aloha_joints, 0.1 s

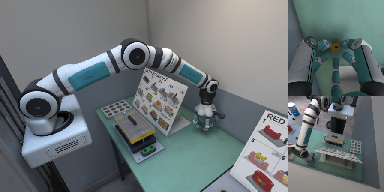R joints 10 68 59 0 53 -138, 740 -123 43, 0 0 -100, -62 79 0, 36, tips 0 -28 146, 24 -8 146, 15 20 146, -15 20 146, -23 -8 146. Torso joints 801. Base. Camera 161 -600 656, 38 78 -49, 87 -48 -10
[0.180, 1.182, 1.029, 0.001, 0.931, -2.417, 0.23, 0.000, -0.028, 0.146, 0.024, -0.008, 0.146, 0.015, 0.020, 0.146, -0.015, 0.020, 0.146, -0.023, -0.008, 0.146, 0.801, 0.000, 0.000, 0.000]

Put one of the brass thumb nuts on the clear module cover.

[0.182, 1.213, 1.018, 0.005, 0.907, -2.421, 0.25, 0.000, -0.028, 0.147, 0.025, -0.008, 0.147, 0.016, 0.022, 0.146, -0.017, 0.022, 0.147, -0.025, -0.009, 0.147, 0.801, 0.000, 0.000, 0.000]
